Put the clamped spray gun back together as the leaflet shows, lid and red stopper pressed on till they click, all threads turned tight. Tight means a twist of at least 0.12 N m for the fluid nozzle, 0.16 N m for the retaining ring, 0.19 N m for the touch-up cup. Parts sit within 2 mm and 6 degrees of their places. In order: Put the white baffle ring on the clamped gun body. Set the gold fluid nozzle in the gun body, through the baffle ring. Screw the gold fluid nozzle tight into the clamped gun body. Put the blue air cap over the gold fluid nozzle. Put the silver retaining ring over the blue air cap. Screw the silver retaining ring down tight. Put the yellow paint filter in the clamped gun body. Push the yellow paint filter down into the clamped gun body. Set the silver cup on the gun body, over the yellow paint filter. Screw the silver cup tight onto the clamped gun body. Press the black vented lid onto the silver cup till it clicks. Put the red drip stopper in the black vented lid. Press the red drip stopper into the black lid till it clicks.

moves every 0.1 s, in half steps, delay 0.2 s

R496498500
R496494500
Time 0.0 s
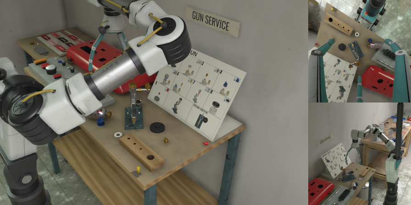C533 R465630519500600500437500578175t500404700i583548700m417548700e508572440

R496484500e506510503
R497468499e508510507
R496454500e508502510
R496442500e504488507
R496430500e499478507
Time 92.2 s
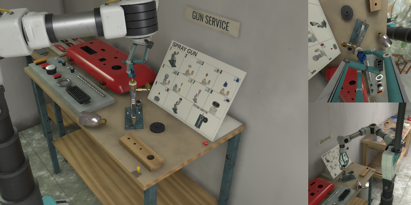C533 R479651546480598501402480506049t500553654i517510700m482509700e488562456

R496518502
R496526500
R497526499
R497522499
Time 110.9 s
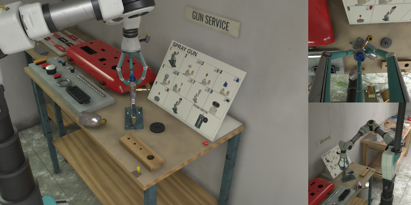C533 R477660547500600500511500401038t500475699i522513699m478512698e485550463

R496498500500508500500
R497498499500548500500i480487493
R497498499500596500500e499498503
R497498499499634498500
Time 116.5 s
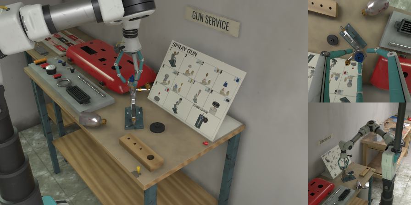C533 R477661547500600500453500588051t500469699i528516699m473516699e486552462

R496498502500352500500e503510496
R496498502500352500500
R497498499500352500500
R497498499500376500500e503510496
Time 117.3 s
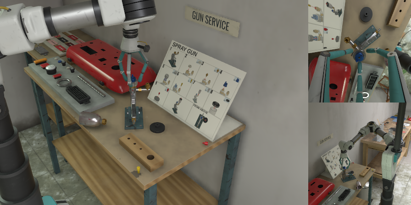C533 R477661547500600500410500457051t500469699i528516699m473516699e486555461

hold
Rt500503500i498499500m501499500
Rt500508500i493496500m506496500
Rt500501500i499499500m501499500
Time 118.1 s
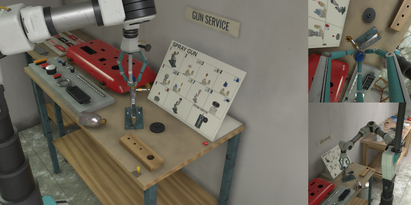C533 R477661547500600500412500452038t500474699i522513699m478513699e486555461

R496496500499546498500
R496496500499590498500m518489494e499498503
R496496500500626500500e498492501
R497496499500642500500
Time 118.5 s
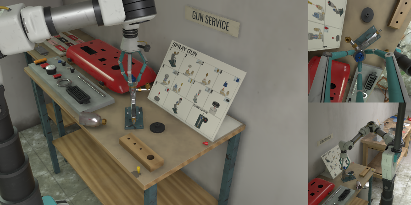C533 R477661547500600500407500463035t500476699i521512699m480512698e486555462

R497496499502648499500
R497496499502648499500e498492501
R495496498501648497500
R495496498500648500500
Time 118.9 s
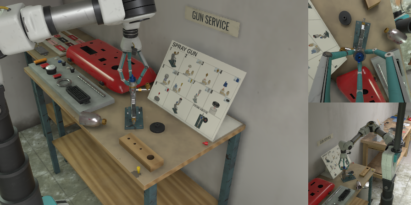C533 R477661547500600500408500539035t500476699i521512699m480512698e486554462

R495498498500650500500e497492504
R495498498500650500500
R495496498500650500500
R495496498500650500500e497490504
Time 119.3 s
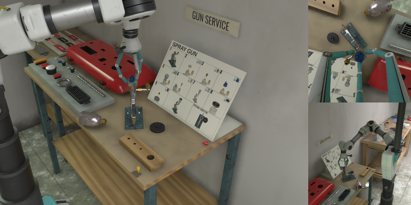C533 R477661547500600500466500594035t500476699i520512699m479512698e486552462

R496496500500650500500
R496496500500648500500
R496498500499648498500e497490506
R496498500499648498500
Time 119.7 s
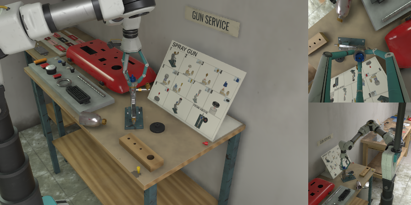C533 R477661547500600500547500588035t500476698i520513699m479512699e485550463

R494496501499650498500e495486507
R494496501500650500500
R496496500502650499500e496488502
R496498500502650499500
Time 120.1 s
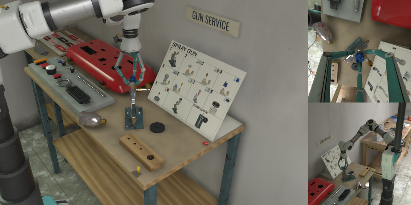C533 R477661547500600499597500525035t500476698i520513699m479513699e484549464

R496496500502648499500e496486505
R496496500500642500500
R496496500500602500500
R496496500500558500500
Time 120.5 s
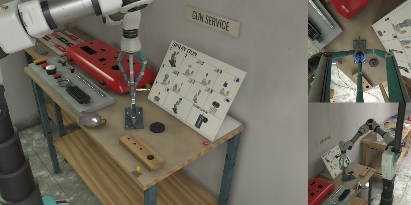C533 R477661547500600500584500446035t500476698i521512699m480513699e484546465

hold
hold
hold
Rt500514496m517487493
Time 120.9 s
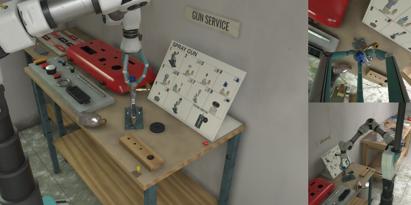C533 R477661547500600500560500420035t500476698i521512699m480513699e483545466

Rt500507498i490494497m509493497
R496496500500498500500t500501500i500500501m500500501
R496496500500496500500t500499500i501500500m499501500
R496498500500494500500t500499500i501500500m499501500
R496498500500470500500t500498500i501500499m498501499
R496498502500428500500t500497500i501501500m498501500e503506496
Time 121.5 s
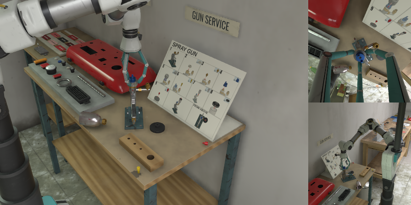C533 R477661547500600500561500421039t500475699i523514700m479514699e483545466

R498498501500388500500t500495500i504502499m496502500
R498498501500364500500i504502500m496501501
R497498499500356500500t500497501e506516490
R497498499500354500500m498500501
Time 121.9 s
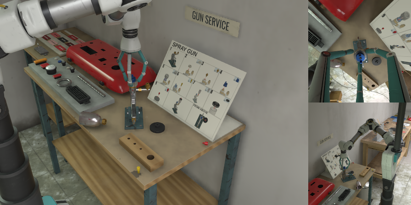C533 R477661547500600500587500451047t500470699i526515699m476515699e483546465

R497498499500354500500i499500500e504514495
R497498499498354501500i499500500
R497498499498352501500e504514495
R498496501500352500500
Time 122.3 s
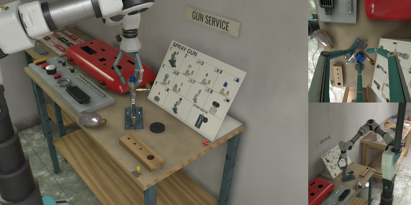C533 R477661547500600500595500530051t500468700i528516699m473516700e484548464

R498496501500352500500e503510494
R497496499500352500500
R497498499498352501500e503510494
R497498499498352501500
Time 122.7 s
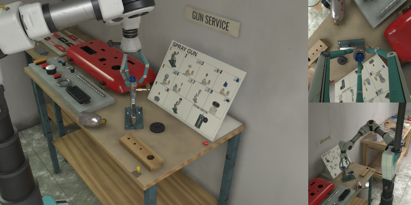C533 R477661547500600500543500590051t500468700i527516699m473516700e485550463

R498498501500354500500e503510496
R498498501500354500500
R496498500500352500500
R496498500500352500500e503510496
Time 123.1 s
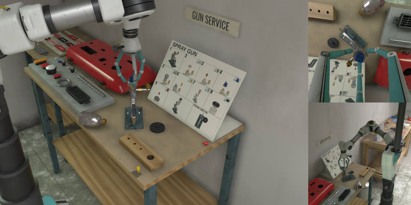C533 R477661547500600500463500593051t500468700i527516699m473516700e485552463

R496498500500352500500
R496498502500352500500
R496498502500352500500e503508496
R497498499498352501500
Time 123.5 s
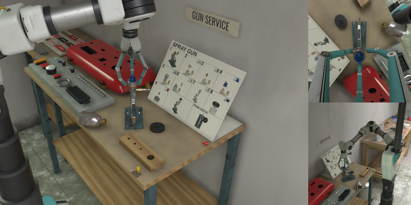C533 R477661547500600500407500536051t500468700i527516699m473516700e486553462

R497496499500378500500
R497498499500422500500
hold
hold
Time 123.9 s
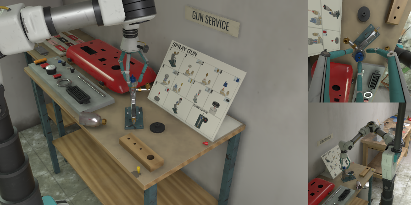C533 R477661547500600500408500462051t500468700i527516699m473516700e486555462

R496498502500496500500
hold
hold
hold
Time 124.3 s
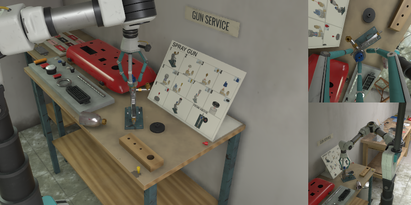C533 R477661547500600500412500453051t500468700i527516699m473516700e486555461

Rt500503500i498498500m503498500
Rt500509500i493495500m505497500
Rt500505500i491495500m505497500
Rt500506500i496498500m505497500
Rt500502499m502499499
